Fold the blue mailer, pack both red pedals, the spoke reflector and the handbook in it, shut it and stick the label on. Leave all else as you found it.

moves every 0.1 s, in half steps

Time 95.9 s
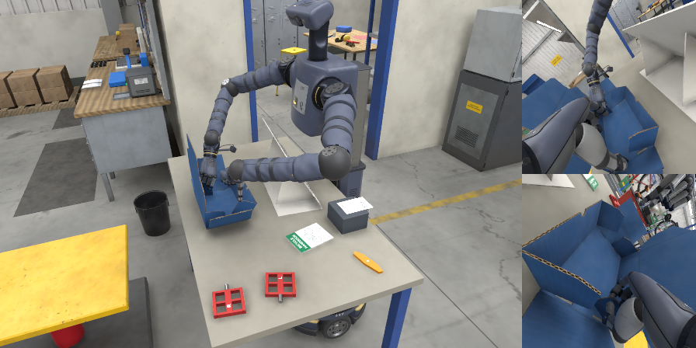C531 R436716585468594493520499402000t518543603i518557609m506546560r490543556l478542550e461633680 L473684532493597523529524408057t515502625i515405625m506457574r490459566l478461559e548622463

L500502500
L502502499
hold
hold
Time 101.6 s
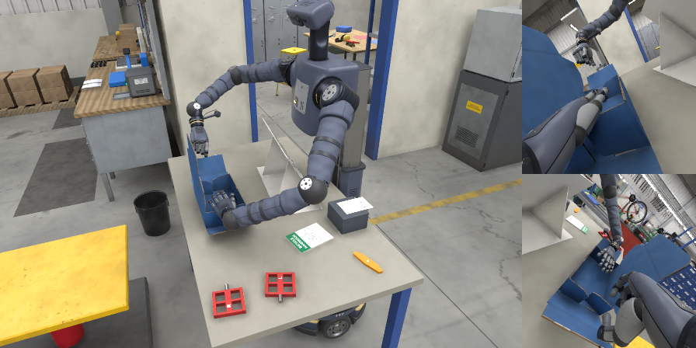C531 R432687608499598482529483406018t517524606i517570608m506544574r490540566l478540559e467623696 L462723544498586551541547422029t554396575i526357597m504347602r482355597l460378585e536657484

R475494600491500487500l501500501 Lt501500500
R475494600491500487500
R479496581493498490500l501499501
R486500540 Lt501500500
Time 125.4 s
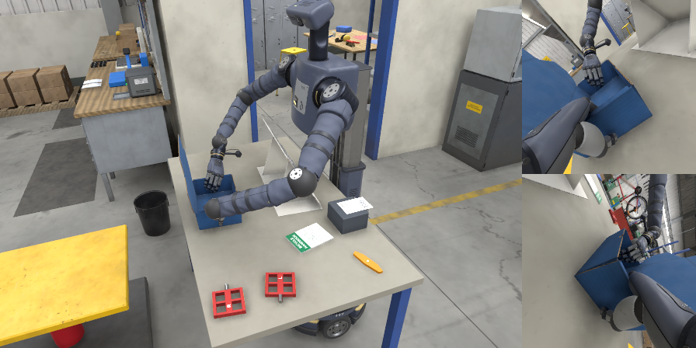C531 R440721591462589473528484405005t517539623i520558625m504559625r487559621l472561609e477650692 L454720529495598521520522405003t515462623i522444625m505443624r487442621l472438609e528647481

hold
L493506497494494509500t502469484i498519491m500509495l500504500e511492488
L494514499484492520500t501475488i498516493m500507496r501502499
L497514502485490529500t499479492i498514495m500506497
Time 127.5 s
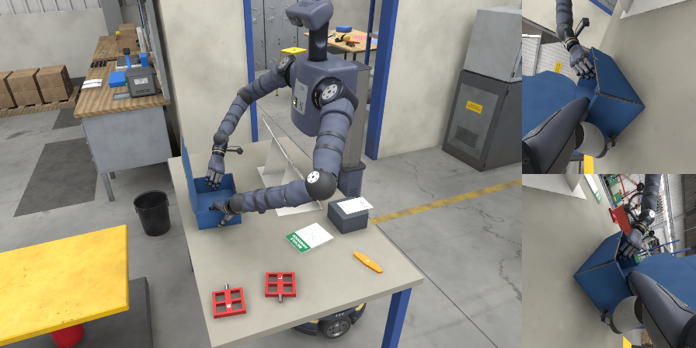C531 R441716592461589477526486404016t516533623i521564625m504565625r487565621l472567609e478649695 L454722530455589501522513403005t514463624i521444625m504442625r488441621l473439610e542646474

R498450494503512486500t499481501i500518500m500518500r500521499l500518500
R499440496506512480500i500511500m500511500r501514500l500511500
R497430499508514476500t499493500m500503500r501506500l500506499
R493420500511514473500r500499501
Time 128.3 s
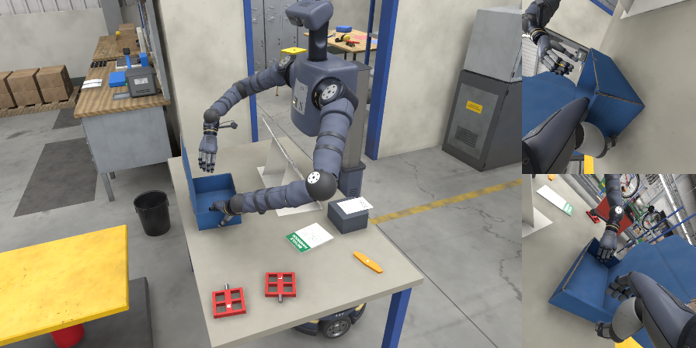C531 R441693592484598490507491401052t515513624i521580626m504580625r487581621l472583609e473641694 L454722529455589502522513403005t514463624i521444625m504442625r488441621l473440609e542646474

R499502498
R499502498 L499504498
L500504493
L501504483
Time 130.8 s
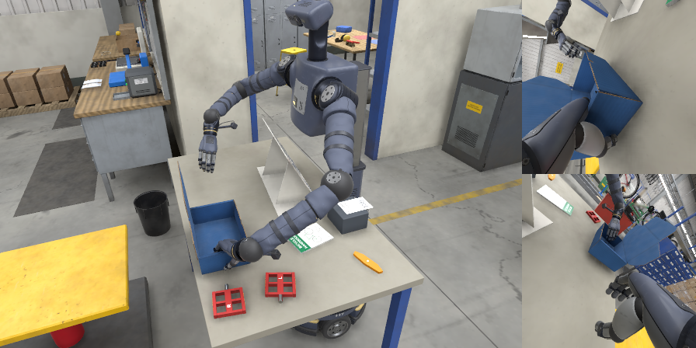C531 R441693592484598490507491401052t515513624i521580626m504580625r488581621l472583609e473641694 L464722473454589503521513403005t515463624i521443625m504443625r488442621l473442609e553644470

Lt500501500i500498500m500498500r500498500l500498500
L501498497501500502500t500502500i500497500m500497500r500497500l500497500
L502486489502498499500t500503500i500496500m500496500r500495500l500495500
L504472481502494496500t500508500i500492500m500492500r500492500l500492500
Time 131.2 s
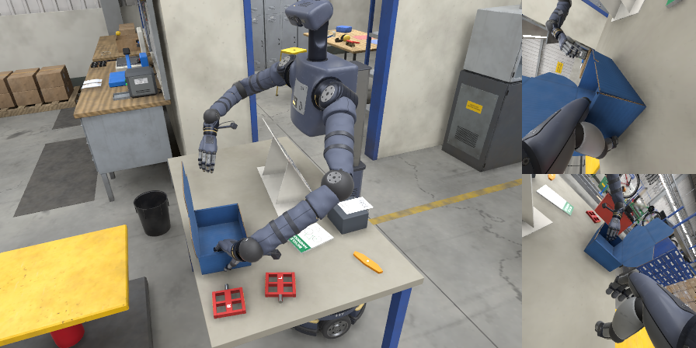C531 R441693592484598490507491401052t515513624i521580626m504580625r488581621l472583609e473641694 L464721471455589503521514403012t515467624i521440625m504440625r488439621l473439609e553644470

L504462476501492494500t500517499i500484500m500485500r500485501l499485500
L505462478503490493500t500519500i500482500m500483500l500477499
L505462478502490492500t500513500m500487500r500487500
L503458479502492492500r500493500l500492499
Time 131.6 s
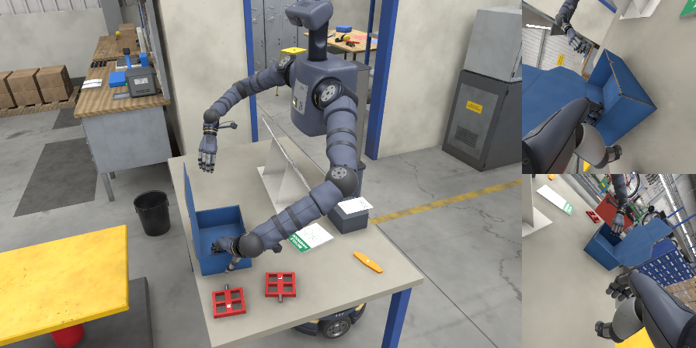C531 R441693592484598490507491401052t515513624i521580626m504580625r488581621l472583609e472641694 L466713466459591501529514405048t515485624i521422625m504422625r488423622l473416609e556639467

L500446486503490483500l500501500e500462486
L499432491504488476500r500499500
L497422495504486473500
L497426499504488473500
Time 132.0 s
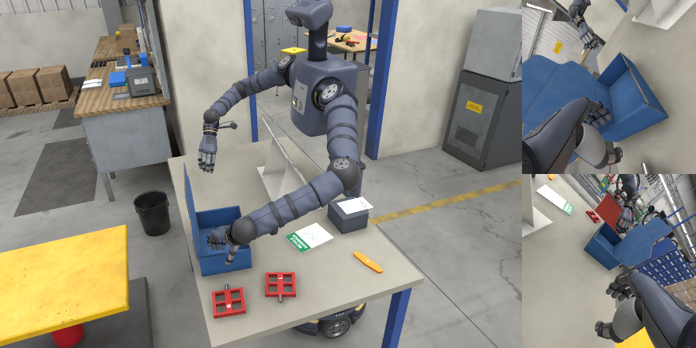C531 R441693592484598490507491401052t515513624i521580626m504580625r488581621l472583609e473641694 L466699464473596500538511408052t515487624i521420625m504420625r488419622l473417609e555631464

L499452498502492482500
hold
L500500500
hold
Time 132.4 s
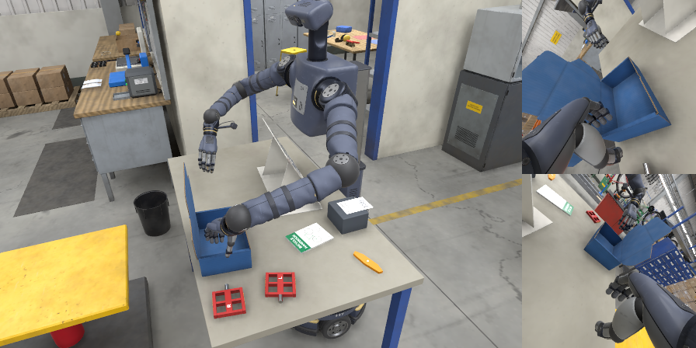C531 R441693592484598490507491401052t515513624i521580626m504580625r488581621l472583609e473641694 L466693464481598500543508410052t515487624i521420625m504420625r488419622l473417609e554628463

L508502502500502500500t500504500i500496500m500496500r500496500l500496500
L547506505500516500500t500506500i500494500m500494500r500494500l500495500
L586512508499530498500
L608516508496536498500l500498500
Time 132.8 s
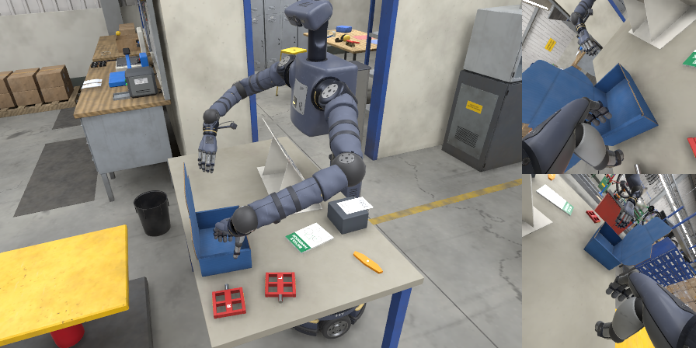C531 R440693592484598490507491401052t515513624i521580626m504580625r488581621l472583609e473641694 L475695465482598502532507406062t515491624i521415625m504415625r488414622l473412609e560627462

L611516509498538497500
L611516509497538495500e551466493
L608516508497538495500
L608516508497536495500
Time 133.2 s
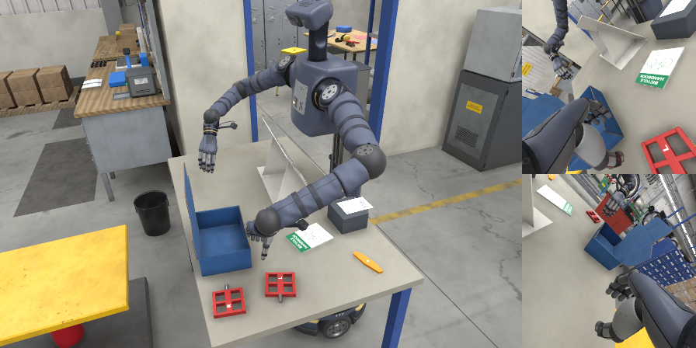C531 R441693592484598490507491401052t515513624i521580626m504580625r488581621l472583609e472641694 L499698466485599503505504400063t515492624i521414625m504414625r488413622l473411609e572620461

L611518509498536494500
L610518507498538494500
L608516508497538495500
L608516508497536495500
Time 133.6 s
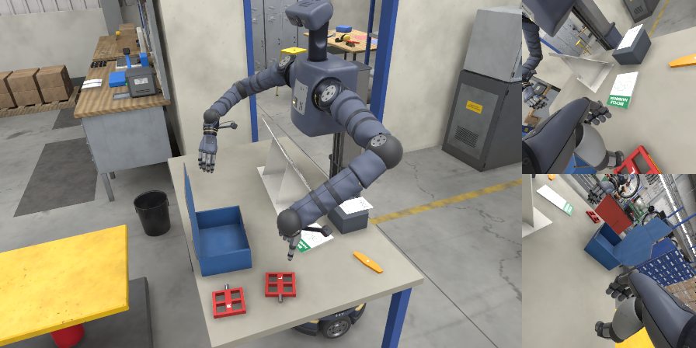C531 R441693592484598490507491401052t515513624i521580626m504580625r488581621l472583609e473641694 L523702468489599505478502402063t515492624i521414625m504414625r488413622l473411609e582613462

L608516508496536493500
L606516509497536495500
L608516508497536495500
L608516508498536494500
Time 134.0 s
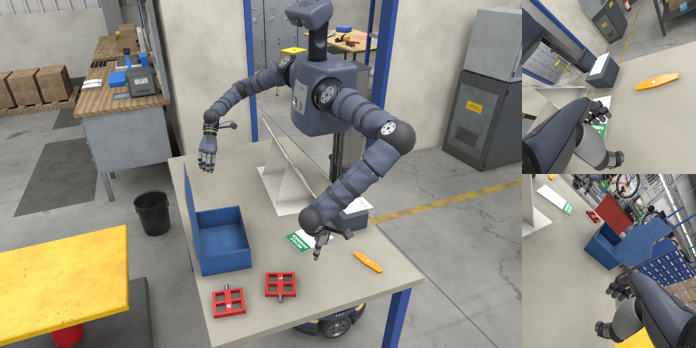C531 R441693592484598490507491401052t515513624i521580626m504580625r488581621l472583609e473641694 L546705470494600504453501412063t515492624i521414625m504414625r488413622l473411609e589604463

L608516508498536494500
L608516508497538495500
L608516508497538495500
L606516509497536495500
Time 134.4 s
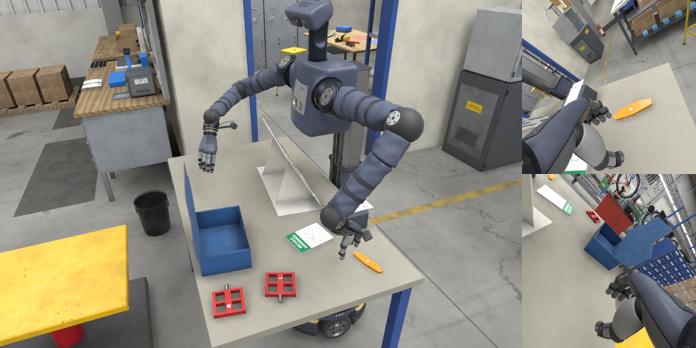C531 R441693592484598490507491401052t515513624i521580626m504580625r488581621l472583609e472641694 L570709471498600503430501428063t515492624i521414625m504414625r488413622l473411609e593596465

L599514509497532495500
L564508506498520497500
L523502502499508498500
hold
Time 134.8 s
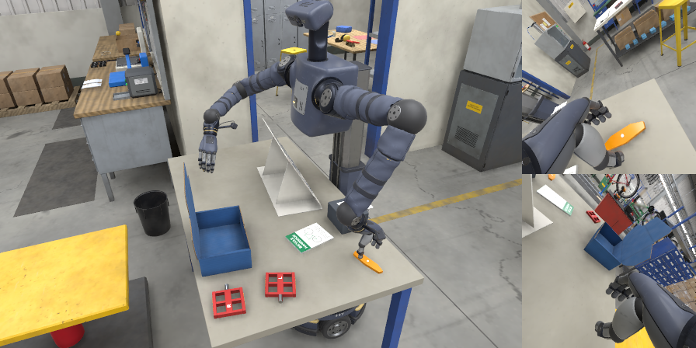C531 R441693592484598490507491401052t515513624i521580626m504580625r488581621l472583609e472641694 L584711473500600501420501440063t515492624i521414625m504414625r488413622l473411609e594592466

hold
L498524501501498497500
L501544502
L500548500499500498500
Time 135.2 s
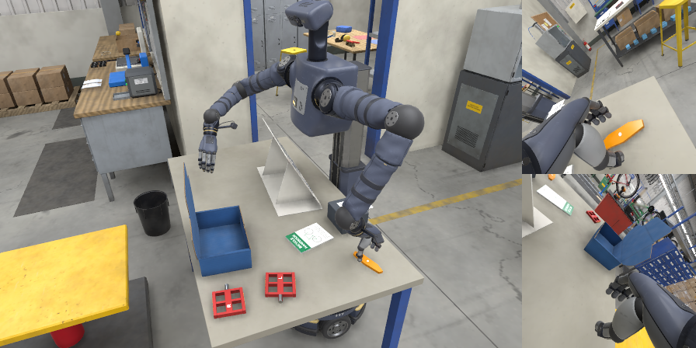C531 R441693592484598490507491401052t515513624i521580626m504580625r488581621l472583609e473641694 L584715473502600502420502440063t515492624i521414625m504414625r488413622l473411609e592597465

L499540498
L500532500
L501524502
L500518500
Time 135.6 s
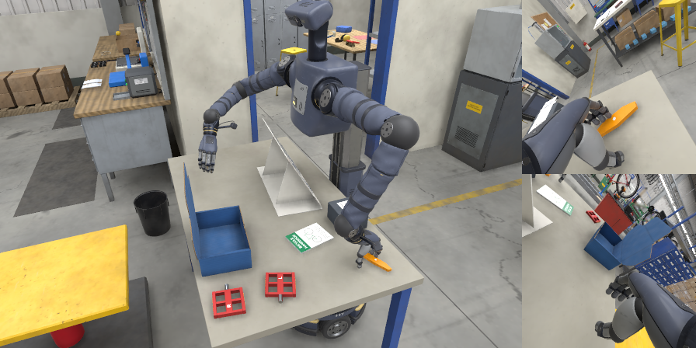C531 R441693592484598490507491401052t515513624i521580626m504580625r488581621l472583609e473641694 L584722473503600501420503440064t515492624i521414625m504414624r488413622l473411609e590602464

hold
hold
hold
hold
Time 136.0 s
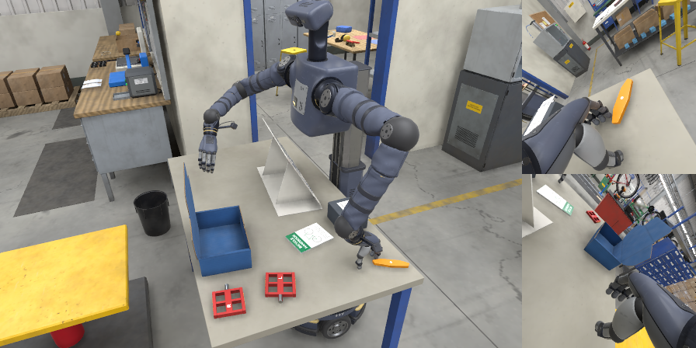C531 R441693592484598490507491401052t515513624i521580626m504580625r488581621l472583609e473641694 L584723473502600501420502440062t514491624i521414625m504414625r488413622l473411609e590603464

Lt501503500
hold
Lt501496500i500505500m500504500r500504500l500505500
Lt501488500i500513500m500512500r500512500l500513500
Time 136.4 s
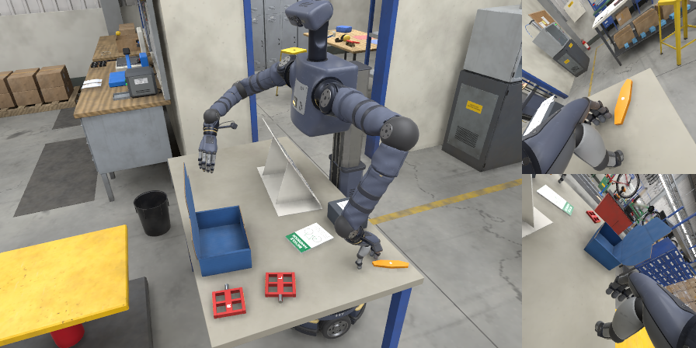C531 R441693592484598490507491401052t515513624i521580626m504580625r488581621l472583609e473641694 L584723473502600500420502440060t514491624i521417625m504415625r488415622l473415609e590603464

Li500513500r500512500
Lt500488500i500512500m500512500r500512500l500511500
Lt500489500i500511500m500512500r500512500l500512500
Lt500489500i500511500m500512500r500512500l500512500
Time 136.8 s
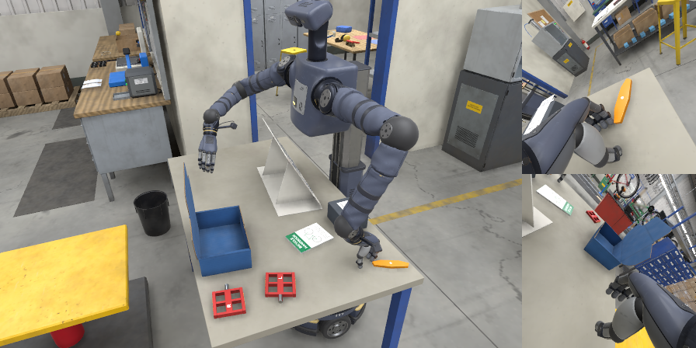C531 R441693592484598490507491401052t515513624i521580626m504580625r488581621l472583609e473641694 L584723472501600500420501440036t515483625i521433625m504432625r488432622l473431609e590603464

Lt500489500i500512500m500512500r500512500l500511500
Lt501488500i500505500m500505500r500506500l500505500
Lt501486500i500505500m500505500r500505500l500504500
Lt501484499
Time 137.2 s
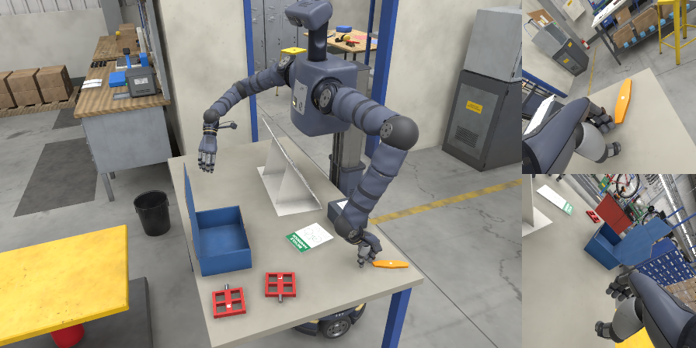C531 R440693592484598490507491401052t515513624i521580626m504580625r488581621l472583609e473641694 L584723472501600500420501440020t515476626i521441625m504441625r488441622l473439609e590603464

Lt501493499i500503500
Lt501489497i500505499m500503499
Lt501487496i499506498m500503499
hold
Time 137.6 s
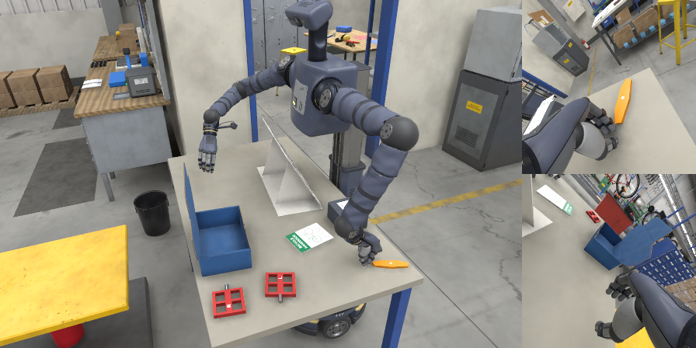C531 R441693592484598490507491401052t515513624i521580626m504580625r488581621l472583609e473641694 L584723472501600500420501440002t516463623i521447624m504445624r488442622l473440609e590603464

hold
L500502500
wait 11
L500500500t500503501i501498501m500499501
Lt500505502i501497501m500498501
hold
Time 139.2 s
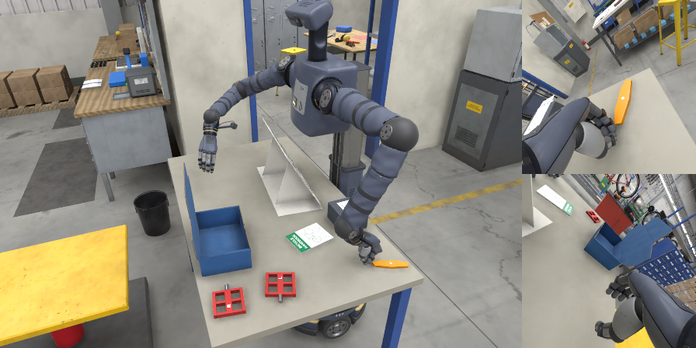C531 R441693592484598490507491401052t515513624i521580626m504580625r488581621l472583609e473641694 L584723473502600501420502440000t516462622i521448624m504446624r488442622l473440609e590603464

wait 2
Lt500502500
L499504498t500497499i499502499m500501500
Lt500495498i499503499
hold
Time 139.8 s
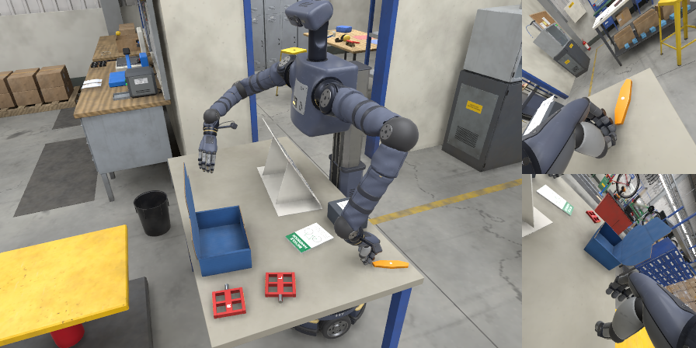C531 R441693592484598490507491401052t515513624i521580626m504580625r488581621l472583609e473641694 L584723473502600501420502440000t516460622i520448624m504445624r488442622l473440609e590603464

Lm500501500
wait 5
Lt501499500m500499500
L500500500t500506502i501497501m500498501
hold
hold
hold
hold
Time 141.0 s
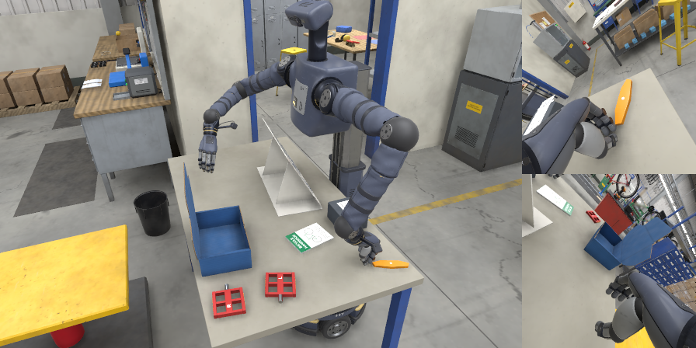C531 R441693592484598490507491401052t515513624i521580626m504580625r488581621l472583609e473641694 L584723473502600501420502440003t516463623i521446624m504445625r488442622l473440609e590603464

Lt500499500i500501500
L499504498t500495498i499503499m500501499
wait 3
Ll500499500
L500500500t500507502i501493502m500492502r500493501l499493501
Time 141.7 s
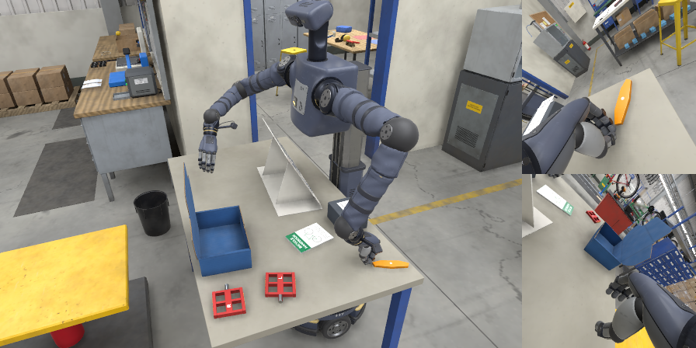C531 R441693592484598490507491401052t515513624i521580626m504580625r488581621l472583609e473641694 L584723472502600501420502440000t515459621i520448624m504446624r488442622l473440609e590603464

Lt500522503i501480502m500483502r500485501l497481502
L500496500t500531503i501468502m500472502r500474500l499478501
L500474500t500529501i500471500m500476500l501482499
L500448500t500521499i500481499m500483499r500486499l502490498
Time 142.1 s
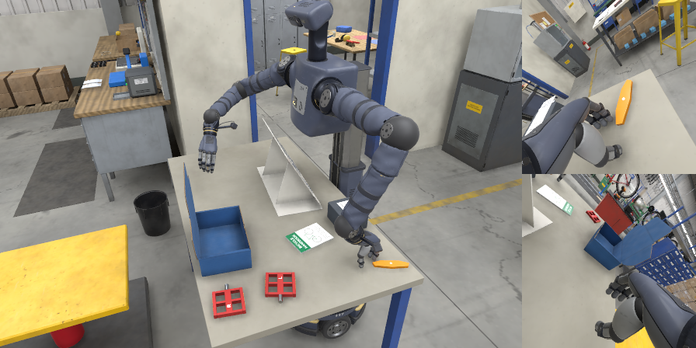C531 R441693592484598490507491401052t515513624i521580626m504580625r488581621l472583609e473641694 L584721472502600501420502440053t515487625i521419626m504420626r487419623l471418611e590601464

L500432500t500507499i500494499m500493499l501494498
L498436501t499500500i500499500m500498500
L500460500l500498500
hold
